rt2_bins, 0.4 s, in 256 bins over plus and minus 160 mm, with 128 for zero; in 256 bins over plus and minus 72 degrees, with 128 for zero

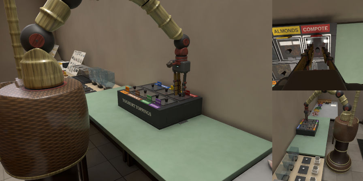R 700 -160 135, 0 0 -100, -3 -100 0, 32. Base. Camera -120 -944 491, 53 80 -29, 83 -56 -3

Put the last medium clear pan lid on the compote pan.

0 123 129 180 128 128 128 116 128 128 128
